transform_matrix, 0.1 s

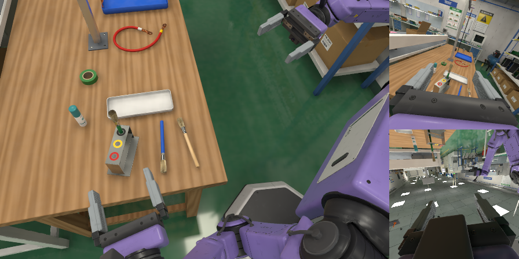R 392 -109 321, 27 96 -7, -96 26 -11, 94. L 429 384 294, 87 -48 -7, -47 -87 12, 94. Camera 255 410 750, 28 -40 -87, -78 -63 3
right matrix: 0.086 -0.960 0.267 0.392 -0.096 0.259 0.961 -0.109 -0.992 -0.108 -0.070 0.321; gripper: 0.094
left matrix: 0.117 -0.475 0.872 0.429 0.069 -0.872 -0.484 0.384 0.991 0.117 -0.070 0.294; gripper: 0.094

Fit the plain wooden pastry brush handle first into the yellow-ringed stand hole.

right matrix: 0.086 -0.960 0.267 0.392 -0.096 0.259 0.961 -0.109 -0.992 -0.108 -0.070 0.320
left matrix: 0.117 -0.475 0.872 0.429 0.069 -0.872 -0.484 0.384 0.991 0.117 -0.070 0.292
